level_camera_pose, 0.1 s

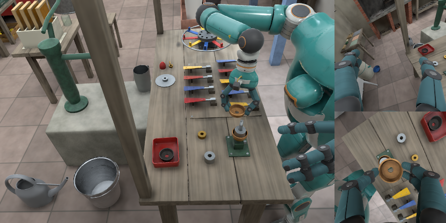R 187 644 632, -10 97 -22, -88 1 47, 48, tips 0 -33 145, 12 32 146, -12 32 146. L 185 390 278, -90 42 9, 27 39 88, 126, tips 0 75 145, 12 -74 147, -12 -74 147. Camera 1657, -6 71 70, 100 9 0
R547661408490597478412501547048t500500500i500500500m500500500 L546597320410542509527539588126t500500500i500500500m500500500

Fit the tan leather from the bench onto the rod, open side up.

R551664404491597477409502542034t500505499i500496499m500496499
